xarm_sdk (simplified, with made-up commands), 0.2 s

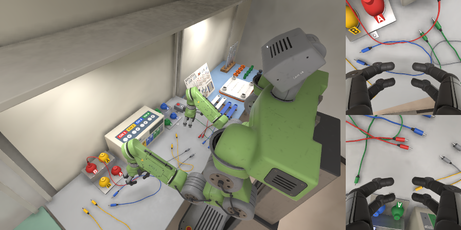R 442 -249 102, 0 0 -100, -26 97 0, 33, tips 18 -25 131, 18 24 131, -18 24 130, -18 -25 131. L 445 255 99, -1 0 -100, -39 -92 0, 32, tips 18 24 130, 18 -24 130, -18 -24 130, -18 24 131. Base. Camera 59 535 977, 41 -61 -68, -82 -58 3
right.set_servo_cartesian([441.7, -248.6, 101.5, -179.9, -0.3, -165.1])
right.set_gripper_position(224)
right.move_thumb(18.4, -24.8, 130.7)
right.move_index(18.4, 24.4, 130.8)
right.move_middle(-18.4, 24.3, 130.3)
right.move_ring(-18.4, -24.8, 130.5)
left.set_servo_cartesian([444.8, 254.8, 99.2, 180.0, 0.3, -23.2])
left.set_gripper_position(218)
left.move_thumb(18.4, 23.9, 130.5)
left.move_index(18.4, -24.4, 130.3)
left.move_middle(-18.4, -24.0, 130.4)
left.move_ring(-18.4, 24.2, 130.8)
base.move(0.0, 0.0, 0.0)

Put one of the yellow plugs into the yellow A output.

right.set_servo_cartesian([442.4, -249.1, 101.0, -179.9, -0.3, -165.1])
right.set_gripper_position(226)
right.move_middle(-18.4, 24.8, 130.1)
right.move_ring(-18.4, -24.7, 130.6)
left.set_servo_cartesian([461.0, 274.6, 95.6, 179.9, 0.4, -29.2])
left.set_gripper_position(220)
left.move_thumb(18.4, 23.9, 130.7)
left.move_index(18.4, -24.7, 130.4)
left.move_middle(-18.4, -24.4, 130.2)
left.move_ring(-18.4, 24.1, 130.1)
